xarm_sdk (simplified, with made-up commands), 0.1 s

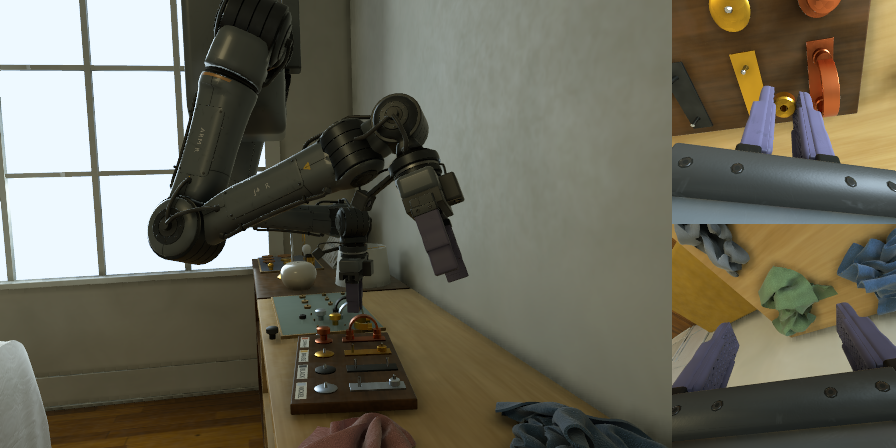R 284 -480 327, 21 -39 -90, 42 86 -28, 94. L 241 124 127, 0 1 -100, 39 92 1, 21. Base. Camera 77 -1115 448, 10 99 -9, 99 -10 -3
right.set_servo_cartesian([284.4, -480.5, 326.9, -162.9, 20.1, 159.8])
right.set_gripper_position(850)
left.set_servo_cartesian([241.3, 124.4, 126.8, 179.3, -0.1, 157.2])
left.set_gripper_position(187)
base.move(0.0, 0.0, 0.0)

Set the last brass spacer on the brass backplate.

right.set_servo_cartesian([284.6, -480.1, 326.9, -163.1, 20.2, 159.9])
left.set_servo_cartesian([230.9, 85.7, 107.8, 179.9, -0.2, 150.7])
left.set_gripper_position(0)
